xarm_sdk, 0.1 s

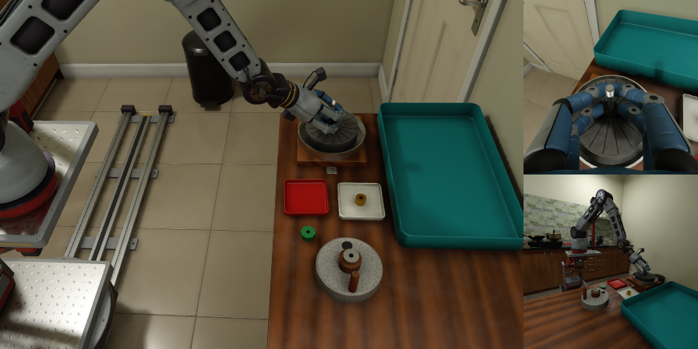R 946 263 909, 72 28 -63, 36 -93 0, 0, tips 18 -9 143, 18 3 141, -18 16 146, -18 -17 146. Camera 855 -561 1624, -8 66 -75, 100 7 -5
arm.set_servo_cartesian([945.9, 262.6, 908.8, 179.6, -50.9, 21.7])
arm.set_gripper_position(0)
arm.move_thumb(18.5, -8.5, 142.7)
arm.move_index(18.4, 2.9, 140.7)
arm.move_middle(-18.4, 15.6, 145.9)
arm.move_ring(-18.4, -16.8, 145.8)

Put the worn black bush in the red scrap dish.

arm.set_servo_cartesian([945.9, 262.6, 928.8, 179.6, -50.9, 21.7])
arm.set_gripper_position(123)
arm.move_thumb(18.5, -16.8, 146.4)
arm.move_index(18.4, 16.4, 147.1)
arm.move_middle(-18.4, 16.5, 146.9)
arm.move_ring(-18.4, -15.4, 146.6)
